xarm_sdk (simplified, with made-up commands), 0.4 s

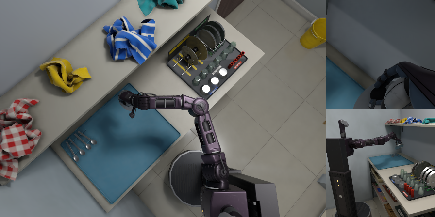R 519 -529 265, 23 7 -97, 76 -64 13, 24, tips 13 20 104, 20 53 104, 6 60 105, -8 36 47, -18 35 43. Base. Camera 317 -269 1290, -1 -21 -98, -100 2 0
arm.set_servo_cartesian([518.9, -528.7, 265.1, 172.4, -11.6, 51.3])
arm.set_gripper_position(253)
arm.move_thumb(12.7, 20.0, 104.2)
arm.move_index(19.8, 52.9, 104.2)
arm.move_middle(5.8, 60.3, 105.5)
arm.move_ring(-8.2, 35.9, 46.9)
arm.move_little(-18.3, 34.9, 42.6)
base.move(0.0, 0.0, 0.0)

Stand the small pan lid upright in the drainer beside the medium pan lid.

arm.set_servo_cartesian([453.8, -614.2, 265.2, 169.5, -0.9, 48.1])
arm.set_gripper_position(98)
arm.move_thumb(12.6, 36.4, 100.1)
arm.move_index(18.5, 49.6, 103.3)
arm.move_middle(5.1, 48.0, 101.2)
arm.move_ring(-8.2, 36.1, 46.6)
arm.move_little(-17.8, 34.2, 43.1)
base.move(0.0, -0.3, 0.0)
